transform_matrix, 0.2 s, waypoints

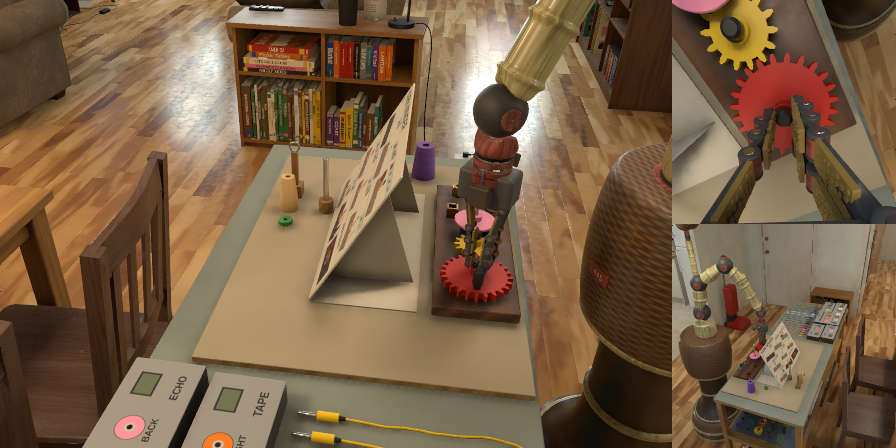R 462 21 92, 0 0 -100, -70 71 0, 16. Base. Camera 887 885 751, -16 -83 -53, -98 19 0
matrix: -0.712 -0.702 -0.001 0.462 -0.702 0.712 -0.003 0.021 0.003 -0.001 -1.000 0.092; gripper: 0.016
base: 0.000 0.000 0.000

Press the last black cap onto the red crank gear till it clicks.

matrix: -0.716 -0.698 0.006 0.462 -0.698 0.716 -0.005 0.021 -0.001 -0.008 -1.000 0.091; gripper: 0.008
base: 0.001 -0.001 0.000
